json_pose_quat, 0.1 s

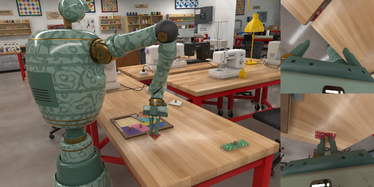R 61 -470 78, -40 -8 -91, 20 -98 0, 16. L 484 335 135, 1 1 -100, 0 -100 -1, 110. Base. Camera -747 -898 547, 82 50 -29, 50 -86 -5
{"right": {"position": [0.061, -0.470, 0.078], "rotation": [0.019, 0.973, 0.096, -0.209], "gripper": 0.016}, "left": {"position": [0.484, 0.335, 0.135], "rotation": [0.003, -1.000, 0.000, -0.003], "gripper": 0.110}, "base": [0.000, 0.000, 0.000]}

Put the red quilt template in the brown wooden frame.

{"right": {"position": [0.111, -0.426, 0.076], "rotation": [0.045, 0.957, 0.205, -0.202], "gripper": 0.000}}
